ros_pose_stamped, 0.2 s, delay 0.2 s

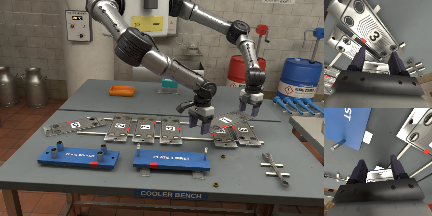R 503 -73 121, 0 -2 -100, -99 17 0, 59. L 558 250 124, 0 3 -100, 99 -17 -1, 59. Base. Camera 1048 -875 606, -63 67 -39, 71 70 5
right_pose: {position: {x: 0.5030, y: -0.0730, z: 0.1213}, orientation: {x: 0.645, y: -0.764, z: 0.009, w: 0.008}}
right_gripper: {position: 0.0592}
left_pose: {position: {x: 0.5584, y: 0.2497, z: 0.1244}, orientation: {x: -0.764, y: -0.645, z: -0.008, w: 0.011}}
left_gripper: {position: 0.0593}
base: {forward: 0.0000, left: 0.0000, turn_left: 0.000}

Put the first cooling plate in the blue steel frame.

right_pose: {position: {x: 0.5048, y: -0.0650, z: 0.1245}, orientation: {x: 0.642, y: -0.767, z: -0.001, w: 0.000}}
right_gripper: {position: 0.0591}
left_pose: {position: {x: 0.5573, y: 0.2382, z: 0.1255}, orientation: {x: -0.766, y: -0.643, z: -0.001, w: 0.000}}
left_gripper: {position: 0.0591}
base: {forward: 0.0033, left: 0.0036, turn_left: -0.130}
